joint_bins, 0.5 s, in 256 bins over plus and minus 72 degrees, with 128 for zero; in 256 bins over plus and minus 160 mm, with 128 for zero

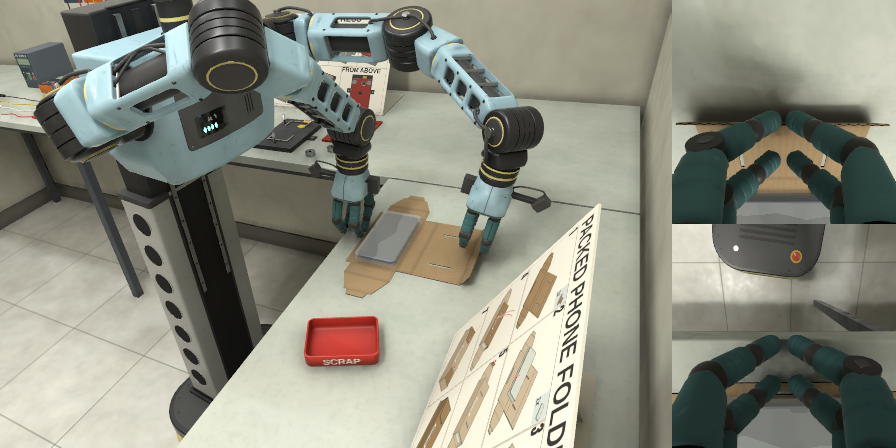R joints 116 -15 -126 97 -57 48 172, 312 94 17, -6 -1 -100, -13 99 0, 3, tips 19 -10 131, 19 10 131, -19 11 131, -19 -10 131. L joints 93 16 -113 56 -67 81 -47, 552 125 37, -19 -3 -98, 14 -99 0, 3, tips 19 9 131, 19 -10 131, -19 -10 131, -19 10 132. Torso joints 664. Base. Camera 787 -584 572, -51 66 -55, 83 55 -10

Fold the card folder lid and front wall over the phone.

128 128 128 128 128 128 128 9 128 128 128 128 128 128 128 127 127 128 128 128 133 139 123 158 117 113 146 11 128 129 128 128 128 128 128 128 128 128 128 128 128 128 128 128
